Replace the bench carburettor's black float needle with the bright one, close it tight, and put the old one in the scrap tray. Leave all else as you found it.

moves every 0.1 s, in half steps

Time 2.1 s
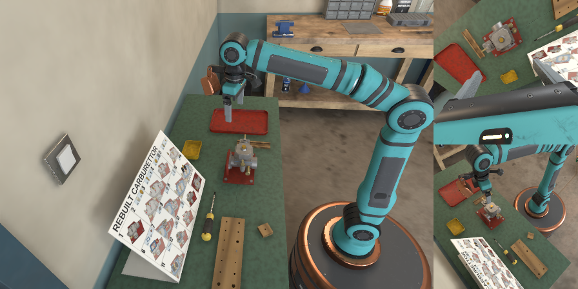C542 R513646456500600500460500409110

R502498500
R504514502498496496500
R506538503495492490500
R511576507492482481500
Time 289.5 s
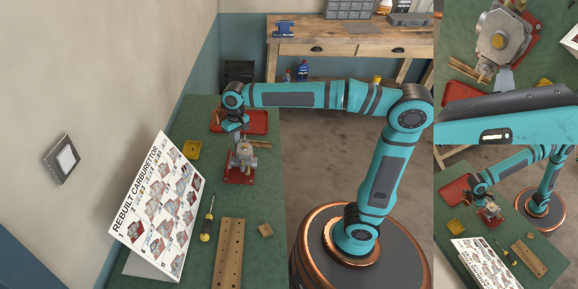C542 R515694465502600497420500439000

hold
hold
hold
hold
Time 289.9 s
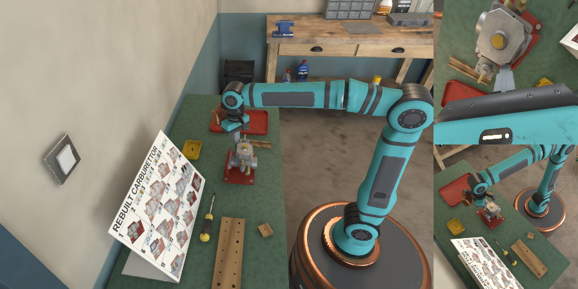C542 R515694465502600497420500439000

hold
hold
hold
hold
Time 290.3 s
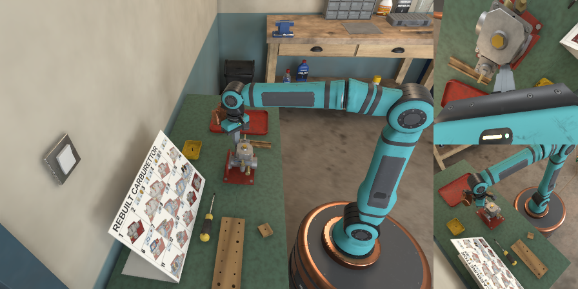C542 R515694465502600497420500439000

hold
hold
hold
hold
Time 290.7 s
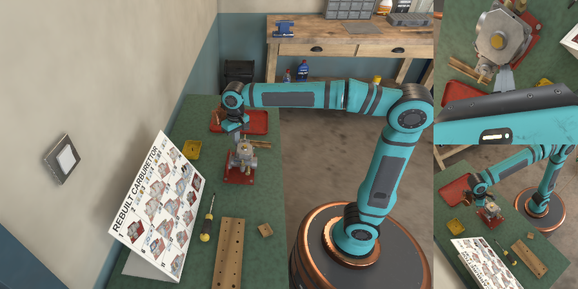C542 R515694465502600497420500439000

hold
hold
hold
hold
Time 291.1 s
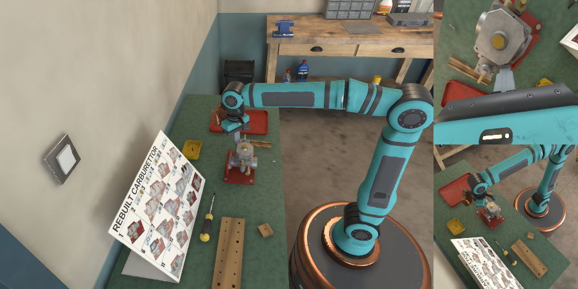C542 R515694465502600497420500439000

hold
hold
hold
hold
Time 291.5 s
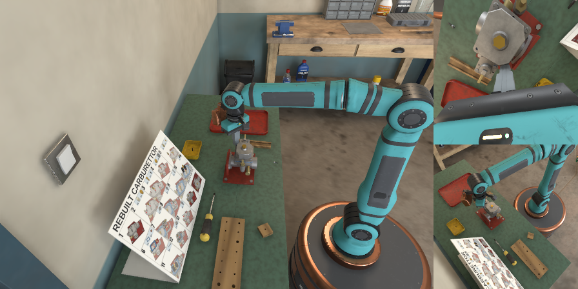C542 R515694465502600497420500439000

hold
hold
hold
hold
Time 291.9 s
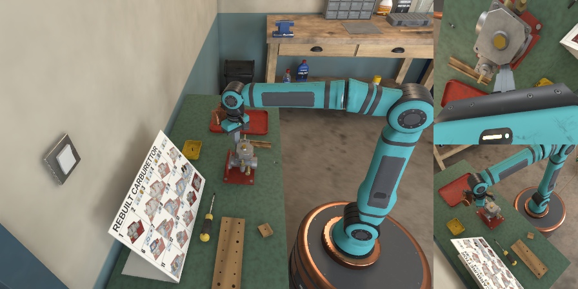C542 R515694465502600497420500439000

hold
hold
hold
hold
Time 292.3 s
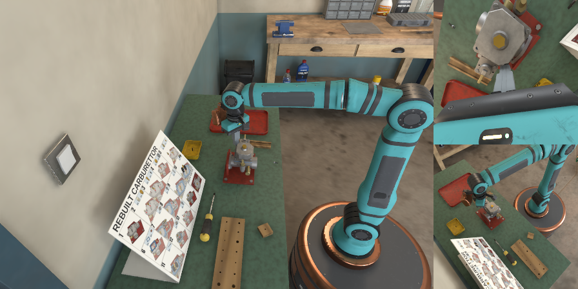C542 R515694465502600497420500439000

hold
hold
hold
hold
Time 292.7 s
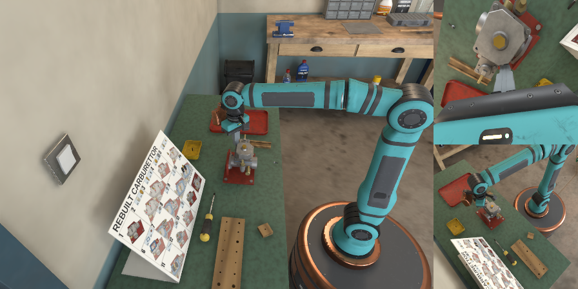C542 R515694465502600497420500439000

hold
hold
hold
hold
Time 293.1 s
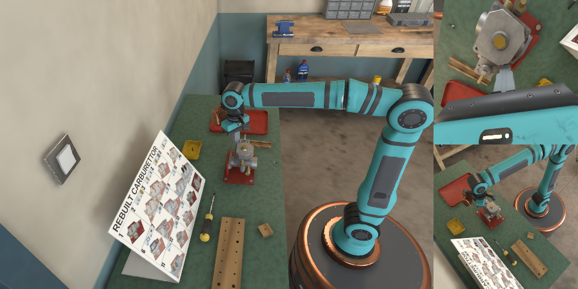C542 R515694465503600497420500439000

hold
hold
hold
hold
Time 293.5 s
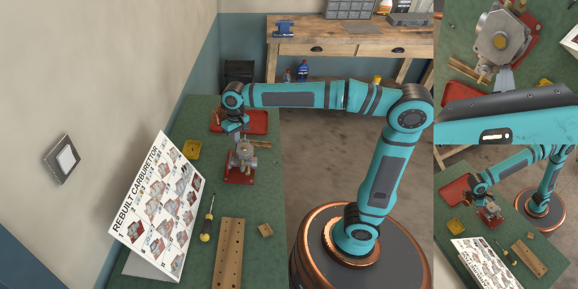C542 R515694465503600496420500439000

hold
hold
hold
hold
hold
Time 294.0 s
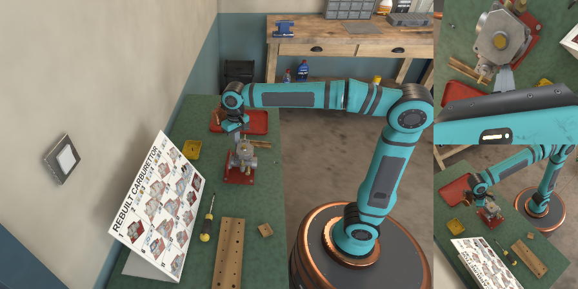C542 R515694465502600497420500439000

hold
hold
hold
hold
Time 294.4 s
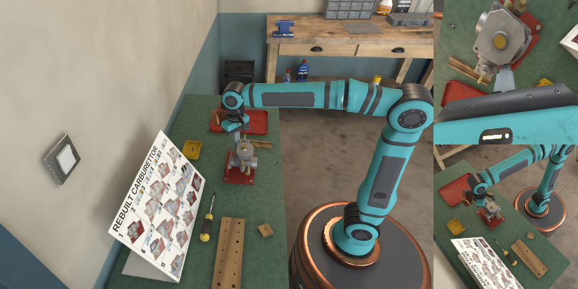C542 R515694465502600497420500439000

hold
hold
hold
hold
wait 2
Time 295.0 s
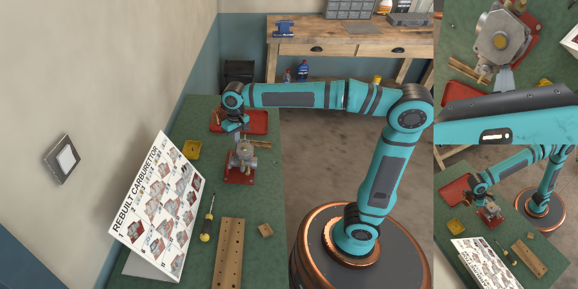C542 R515694465502600497420500439000

hold
hold
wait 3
R504498498
R502498500
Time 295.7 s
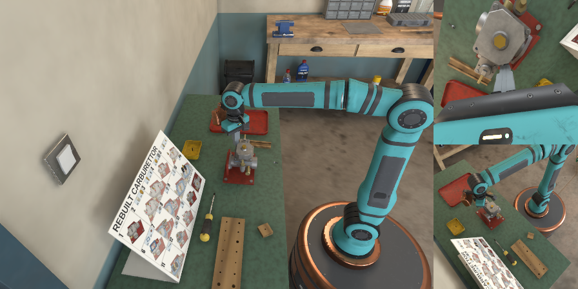C542 R515694465503600496420500439000

hold
hold
R502498500500500500500
hold
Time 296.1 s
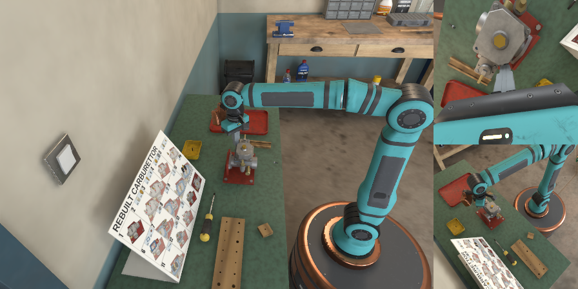C542 R515694465503600496421500439000

hold
hold
hold
hold
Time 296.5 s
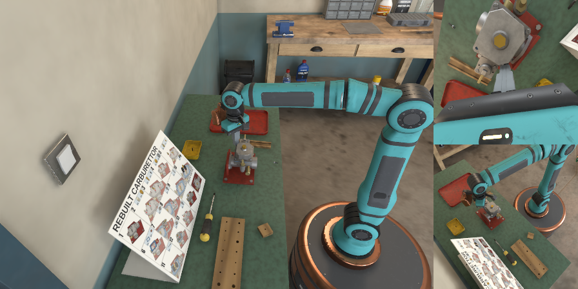C542 R515694465503600496421500439000

hold
hold
hold
hold
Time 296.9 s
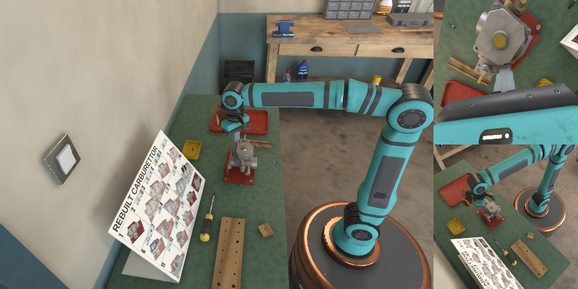C542 R515694465503600496420500439000

hold
hold
hold
hold
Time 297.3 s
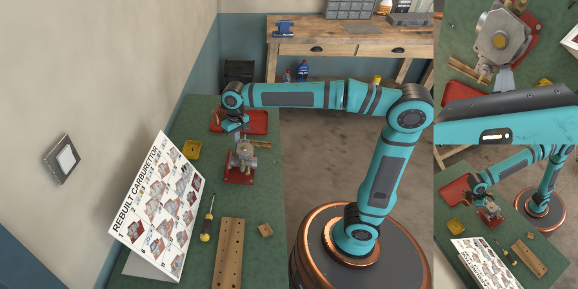C542 R515694465503600496420500439000

hold
hold
hold
hold
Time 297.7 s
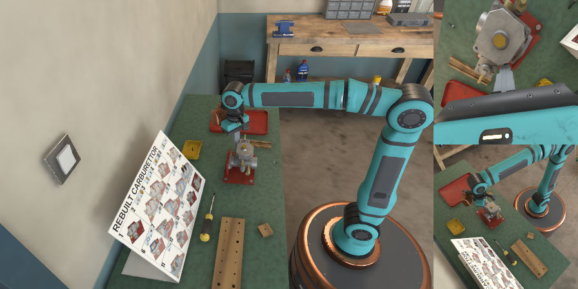C542 R515694465503600496421500439000

hold
hold
hold
hold
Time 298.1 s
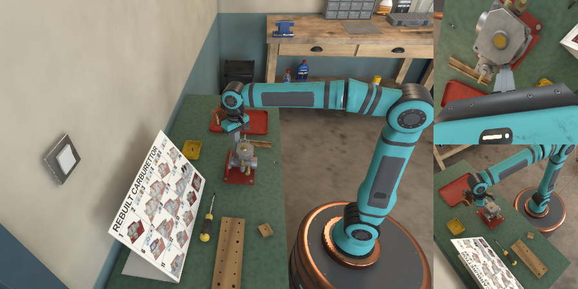C542 R515694465503600496421500439000

hold
hold
hold
hold
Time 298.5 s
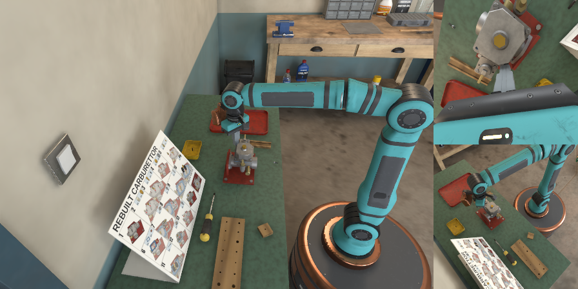C542 R515694465503600496421500439000

hold
hold
hold
hold
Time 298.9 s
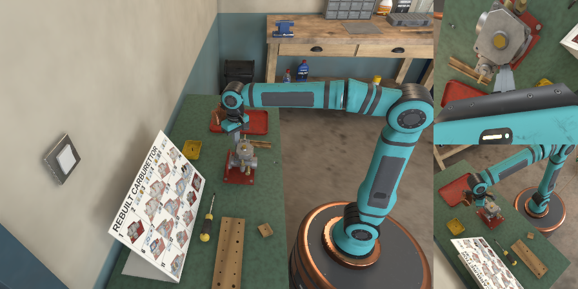C542 R515694465503600496421500439000

hold
hold
hold
hold
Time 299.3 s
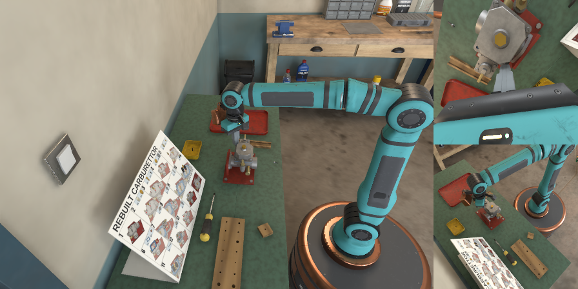C542 R514694466502600497420500439000

R502498500500500500500
hold
hold
hold
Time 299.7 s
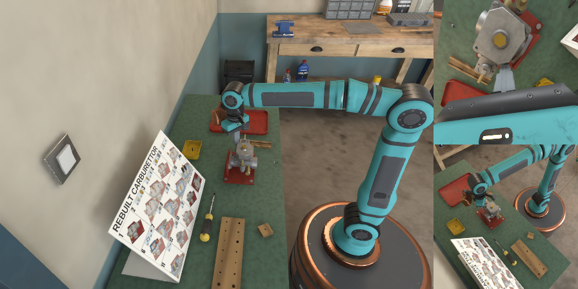C542 R515694465502600497421500439000

hold
hold
hold
R500496500
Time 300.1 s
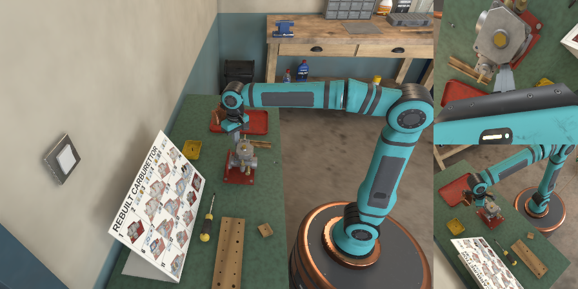C542 R515694466503600497421500439000

R498494502
R497488506
R497482506498500498500
R498470504493500495500
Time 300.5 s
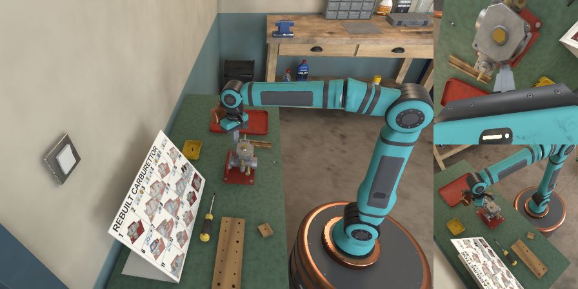C542 R514693466503600497421500439000

R500462502487500491516
R502460498480500486500
R504468498478500484500
R504482498485500488500
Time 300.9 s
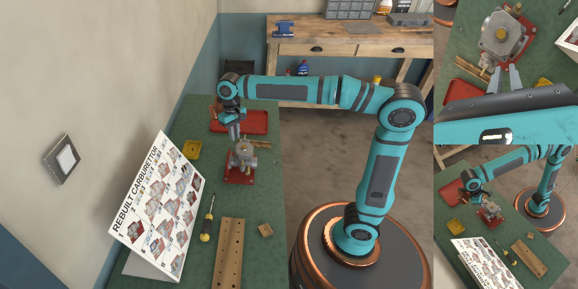C542 R514687466510599487421500439016

hold
hold
hold
R502498498
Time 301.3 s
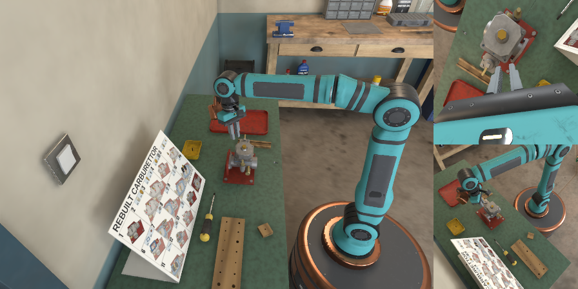C542 R514686466512598484421500439016

hold
hold
R502498500
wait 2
R500498502505482506500
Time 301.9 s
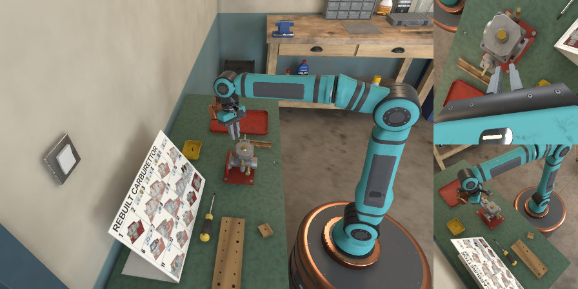C542 R514686466512598484421500439016

R500496504511458511500
R499494506518426522500
R497492508522402532500
R497490510518386540500
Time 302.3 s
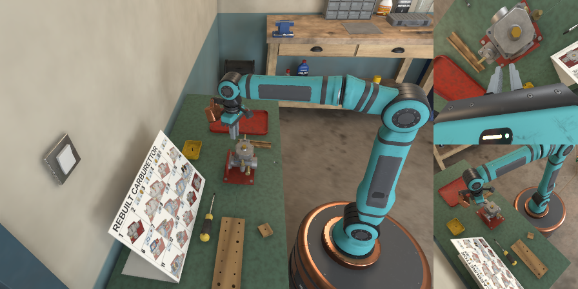C542 R513686468503600498455499411016

R499490510515382543500
R501490512507384544500
R503492510500390542500
R503492510492394541500
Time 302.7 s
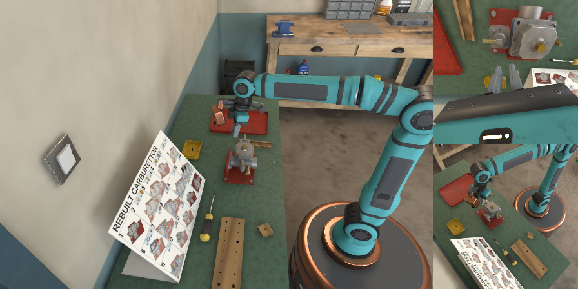C542 R513685469479598495523500403016

R505492510486398538500
R507494511480398534500
R507494513473396531500
R507494513469392527500
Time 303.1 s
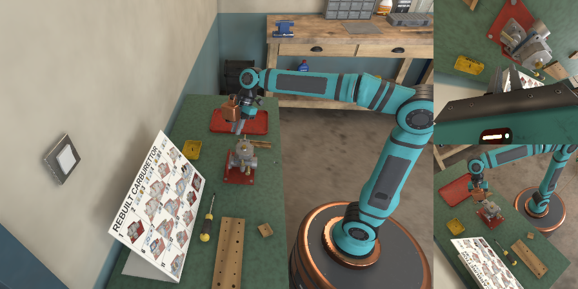C542 R514684471471590467575500434016

R508492515462386522500
R510494515460386516500
R509504513461396508500
R509518509468414503500
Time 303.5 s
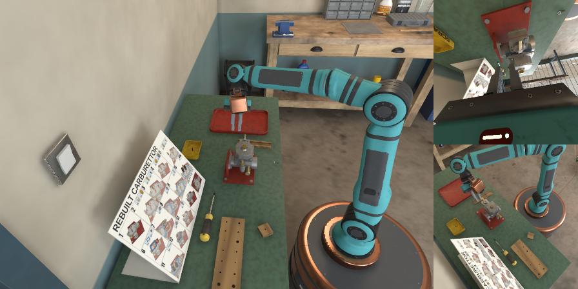C542 R515684474495577436600501494016

R506532499480446500500
R505536493
R505526491
R503512494500498498500
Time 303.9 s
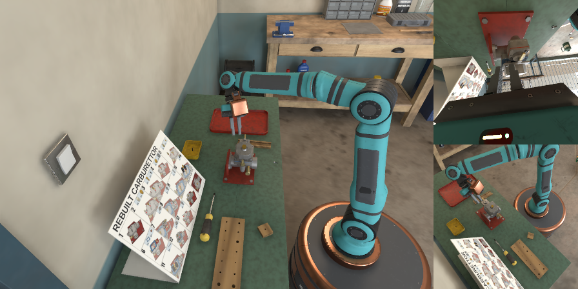C542 R516689474507572431599501511016

hold
hold
hold
hold
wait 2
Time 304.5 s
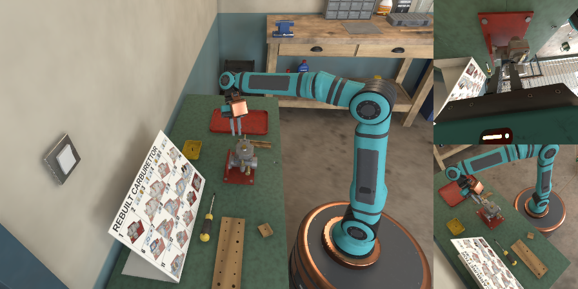C542 R516690474507572431599500511016

R502494496506522499497
R499492492512548499497
R498486484522586498500
R498484482528610495500
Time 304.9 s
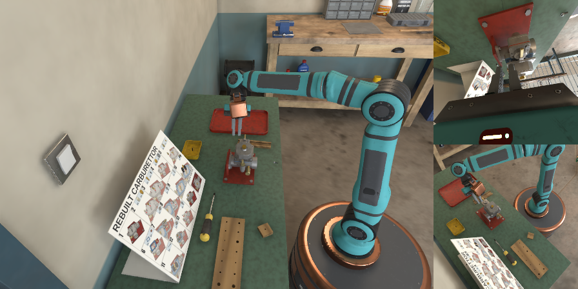C542 R515689472488578438598499479013

R496482482531622489500
R496482484529622485500
R495484488522616482500
R497484490518610482500
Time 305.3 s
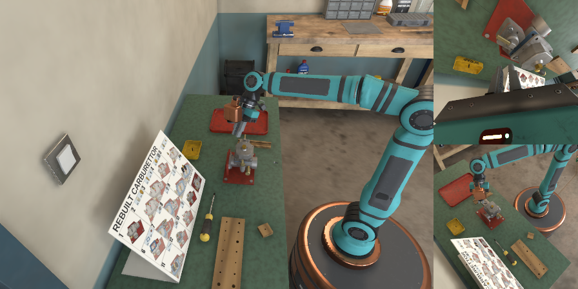C542 R515686470463588470560498420013

R499484490514604480500
R499484490512602477500
R501484490507600475500
R501484490503600475500
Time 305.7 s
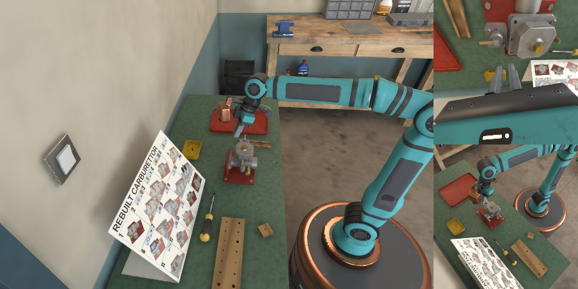C542 R514684468467594498503499400013

R503486490497602476500
R503486490493606475500
R505484489489610475500
R507486489485612475500
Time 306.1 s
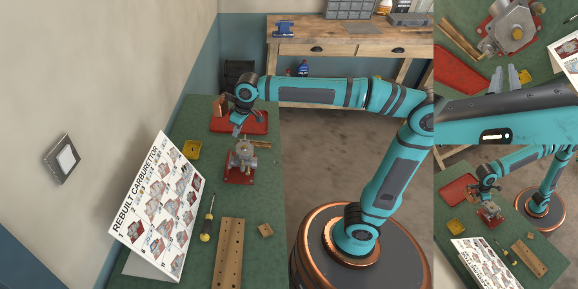C542 R515682467482598509450499413013

R511500487486588483500
R512518483491556489500
R512524485
hold
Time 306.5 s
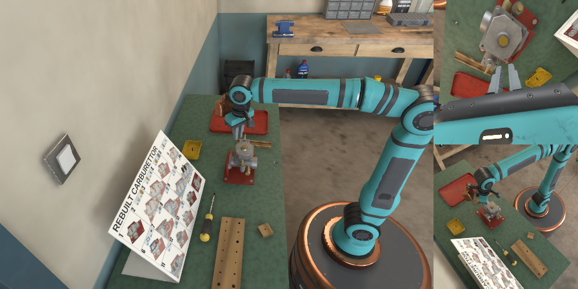C542 R516684464494600508419500441013

hold
hold
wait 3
R500504498505502493500
R498512498509502487500
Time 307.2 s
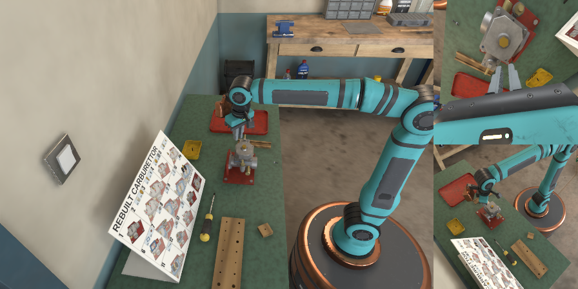C542 R516685464496599509419502442013

R496522498509502487500
R498526500
R502526502
R504526504
